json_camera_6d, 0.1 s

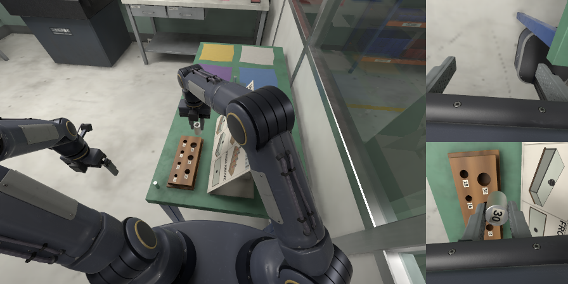R -63 -64 722, 0 59 81, 99 8 -6, 29. L -418 106 656, 0 59 81, 100 7 -5, 110. Base. Head 5 54. Camera 1579, 0 -59 -81
{"right": {"position": [-0.063, -0.064, 0.722], "rotation": [0.103, -0.807, 0.582, 0.995, 0.082, -0.063], "gripper": 0.029}, "left": {"position": [-0.418, 0.106, 0.656], "rotation": [0.086, -0.807, 0.585, 0.996, 0.069, -0.050], "gripper": 0.110}, "base": [0.000, 0.000, 0.000], "head": [0.086, 0.944]}

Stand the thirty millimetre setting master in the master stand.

{"right": {"position": [-0.086, -0.046, 0.754], "rotation": [0.103, -0.808, 0.581, 0.995, 0.084, -0.059], "gripper": 0.018}, "left": {"position": [-0.418, 0.106, 0.656], "rotation": [0.086, -0.807, 0.584, 0.996, 0.069, -0.050], "gripper": 0.110}, "base": [0.000, 0.000, 0.000], "head": [0.083, 0.943]}
